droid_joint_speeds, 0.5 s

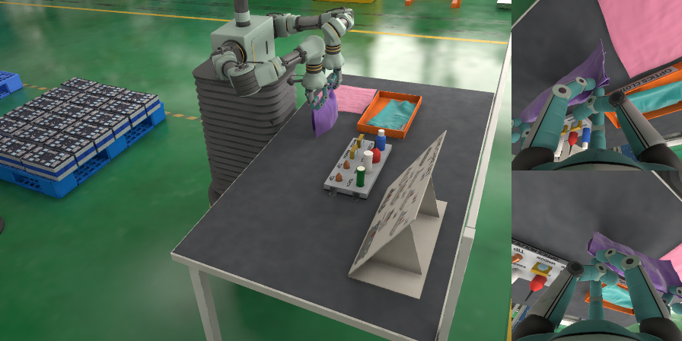R joints 104 49 -88 109 -119 122 109, 458 -248 151, 0 1 -100, 0 100 1, 11, tips 0 23 114, 7 3 146, -8 3 146. L joints 99 5 -81 89 -125 124 132, 460 -54 149, 0 0 -100, 0 100 0, 13, tips 0 -26 107, 10 -5 147, -6 0 145. Torso joints 253. Base. Camera 1060 -1712 990, -43 69 -58, 88 47 -9

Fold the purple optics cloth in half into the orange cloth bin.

[0.01, 0.00, 0.00, 0.00, 0.00, 0.01, -0.01, 0.95, 0.000, 0.000, -0.005, 0.000, 0.000, 0.000, 0.000, 0.000, 0.000, 0.01, 0.00, 0.00, 0.00, 0.01, 0.01, -0.01, 1.00, 0.000, 0.000, 0.002, 0.000, 0.000, 0.000, 0.000, 0.000, 0.000, 0.000, 0.000, 0.000, 0.000]
